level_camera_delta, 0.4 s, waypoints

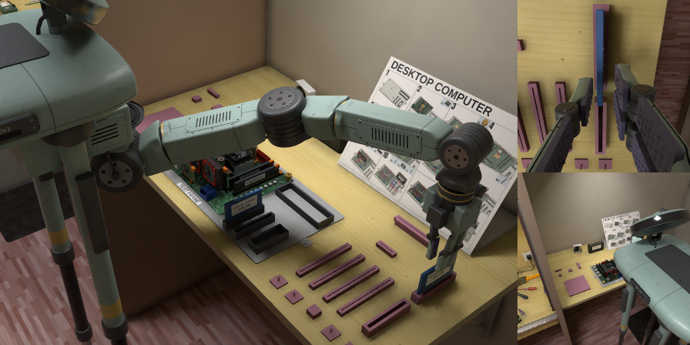R 344 801 817, 0 100 0, 60 0 -80, 20. Base. Camera 1761, 0 60 80, 100 0 0

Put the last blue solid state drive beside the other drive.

R499499499500500500500 B513504500
